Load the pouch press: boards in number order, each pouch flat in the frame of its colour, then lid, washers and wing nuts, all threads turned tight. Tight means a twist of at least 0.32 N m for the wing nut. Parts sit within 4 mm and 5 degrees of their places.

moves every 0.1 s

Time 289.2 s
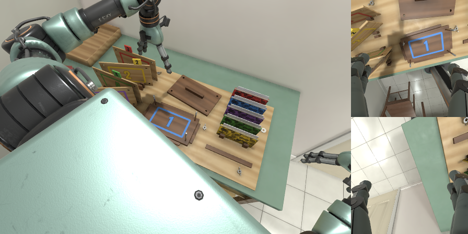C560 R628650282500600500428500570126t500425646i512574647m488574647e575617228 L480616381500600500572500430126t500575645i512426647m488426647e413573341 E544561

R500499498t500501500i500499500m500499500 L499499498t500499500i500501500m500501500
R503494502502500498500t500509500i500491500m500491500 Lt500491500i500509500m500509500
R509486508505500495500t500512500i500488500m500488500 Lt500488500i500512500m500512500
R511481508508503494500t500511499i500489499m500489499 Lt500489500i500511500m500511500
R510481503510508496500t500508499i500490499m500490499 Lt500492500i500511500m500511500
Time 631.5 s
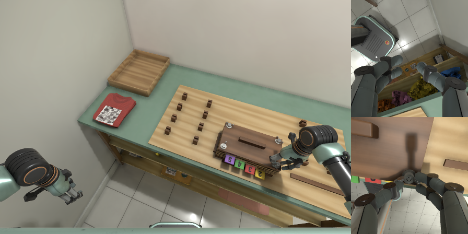C554 R608674317500600500598500481019t500481646i512517646m488518647e613610238 L409663290500600500439500579023t500521646i512481647m488480647e368582226 E500554

R500499499500518500500
R500500499500518500500
R500499499500518500500
R500499499500519500500
R500500500500519500500
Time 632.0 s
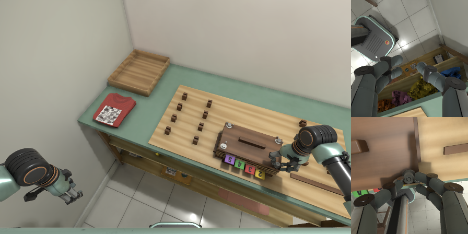C554 R607674317500600500587500451019t500481646i512517647m488518647e613610238 L409663290500600500439500579023t500521646i512481647m488480647e368582226 E500554

R500499500500518500500
R500499500500518500500i500503500
R500500500500519500500t500502499
R500500500500519500500
R500499500500519500500i500503501
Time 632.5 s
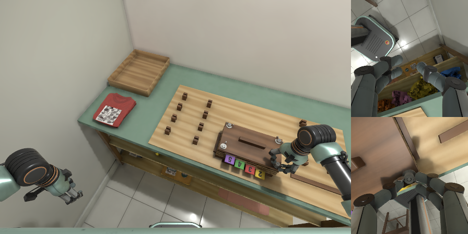C554 R607674317500600500567500426019t500481645i512518646m488518647e612611238 L409663290500600500439500579023t500521646i512481647m488480647e368582226 E500554

R501499500500519500500
R501499500500518500500t500501500
R501499500501519500500
R501499499501517500500
R501499499500511500500
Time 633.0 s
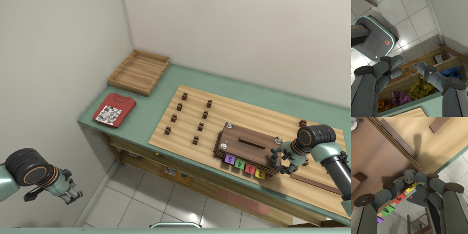C554 R607674317500600500542500409019t500481645i512518647m488518647e612611238 L409663290500600500439500579023t500521646i512481647m488480647e368582226 E500554

R501499499500506500500
hold
R501499499500502500500
hold
hold
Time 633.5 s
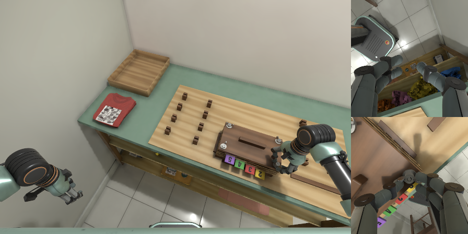C554 R607674318500600500539500408019t500482645i512518647m488518647e612611238 L409663290500600500439500579023t500521646i512481647m488480647e368582226 E500554

R502500498500494500500t500499500i500504501m500502500
R502498498500489500500
R501490498500491500500t500499500
R501483499500496500500t500501500i500502500m500499500
R501482500500494500500i500499500
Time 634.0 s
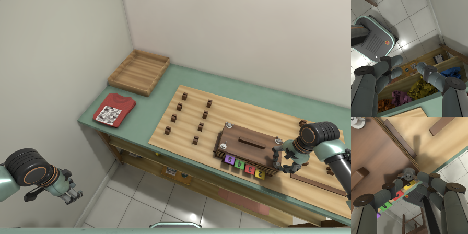C554 R607670317500600500550500414022t500481646i512521647m488519647e614609238 L409663290500600500439500579023t500521646i512481647m488480647e368582226 E500554

R500488500500489500500i500497499
R500494499500481500500
R501498499500472500500
R501499499500463501500
R501499500500458501500i500499500
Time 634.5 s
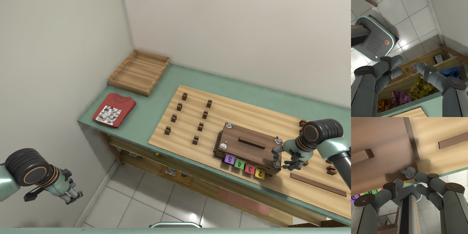C554 R607668318500600499585500447019t500481645i512518647m488518647e616607239 L409663290500600500439500579023t500521646i512481647m488480647e368582226 E500554

R501500500501455500500
R501500500501454500500
R501500499500453500500
R501499500500454500500
R501499500500453500500
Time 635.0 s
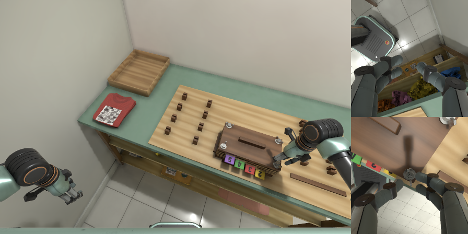C554 R608668318500600500596500527019t500481646i512518647m488518647e616607239 L409663290500600500439500579023t500521646i512481647m488480647e368582226 E500554

R501499500500454500500
R501500499500454500500
R501500499500454500500
R502499499500454500500
R501499500500454500500
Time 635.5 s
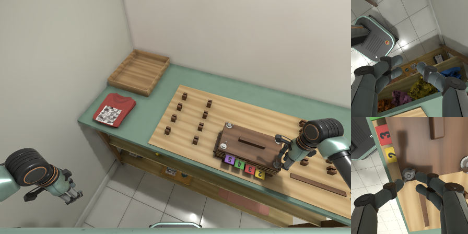C554 R609668318500600499545500589019t500481646i512518647m488518647e615608240 L409663290500600500439500579023t500521646i512481647m488480647e368582226 E500554

R501499500500454500500
R501500500500453500500
R502499500500454500500
R501499500501457500500
R501499499501463500500
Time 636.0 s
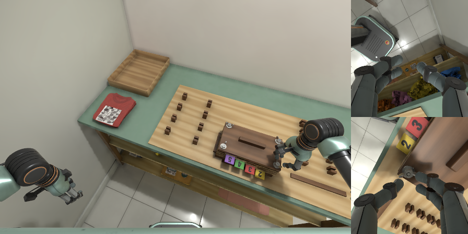C554 R609668319500600500466500594019t500481646i512518647m488518647e615607240 L409663290500600500439500579023t500521646i512481647m488480647e368582226 E500554

R501500499500469500500
R501500499500477500500
R500499499500484500500
R500499499
R500499499500497500500
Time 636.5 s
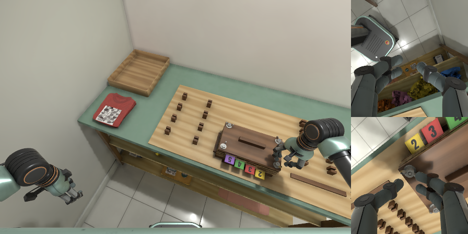C554 R609668319500600500439500579019t500481646i512518647m488518647e616607240 L409663290500600500439500579023t500521646i512481647m488480647e368582226 E500554

hold
hold
R499502499500501500500
R498505499
R499508499
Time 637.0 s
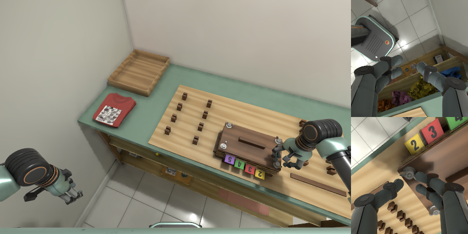C554 R609670319500600500439500579019t500481646i512518647m488518647e615608240 L409663290500600500439500579023t500521646i512481647m488480647e368582226 E500554

R500509499
R500509499
R500507498
R500504498500505501500
R500502498500511501500
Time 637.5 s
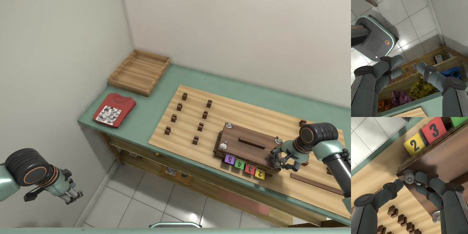C554 R609674319500600500443500582019t500481645i512518647m488518647e612610240 L409663290500600500439500579023t500521646i512481647m488480647e368582226 E500554

R501500499500515500500
R500500498500517500500
R500500498500518500500
R500500498500519500500
R499499498500519500500
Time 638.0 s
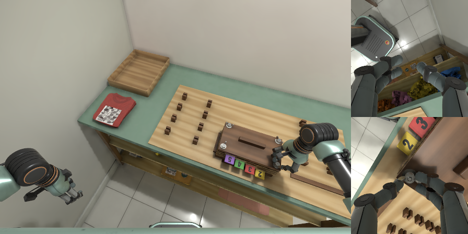C554 R609674319500600500471500596019t500481645i512518647m488518647e613610240 L409663290500600500439500579023t500521646i512481647m488480647e368582226 E500554

R499499498501518500500
R499500498501514500500
R499500498500510500500
R499499498500507500500
R499499499500507500500
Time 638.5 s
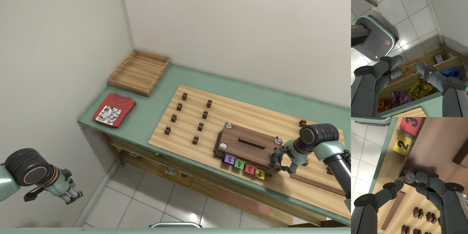C554 R609674318500600500489500599019t500482645i512518647m488518647e613610239 L409663290500600500439500579023t500521646i512481647m488480647e367582226 E500554

R499500499500507500500
R499500498500507500500i500499500
R499499498500507500500
R499499499500507500500
R499500499500507500500
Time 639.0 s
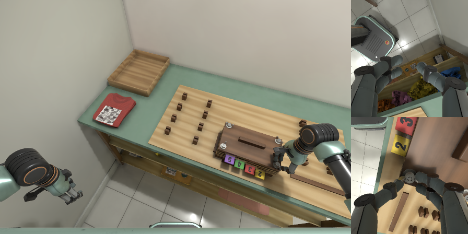C554 R609674318500600500500500600019t500481646i512518647m488518647e613610239 L409663290500600500439500579023t500521646i512481647m488480647e367582226 E500554

R499500498500508500500
R499500498501508500500
R500500498500508500500i500499499
R499500498500512500500
R499500498500516500500
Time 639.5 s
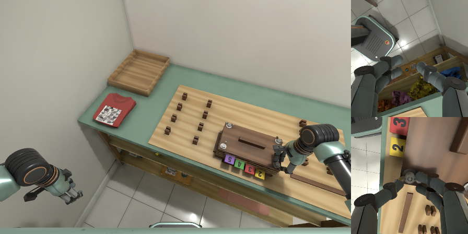C554 R609674318500600500516500599019t500482645i512518646m488518647e613610239 L409663290500600500439500579023t500521646i512481647m488480647e368582226 E500554

R499499498500518500500t500499500
R499499498500519500500i500498500
R499499498500520500500
R499499498500519500500
R499500498500514500500
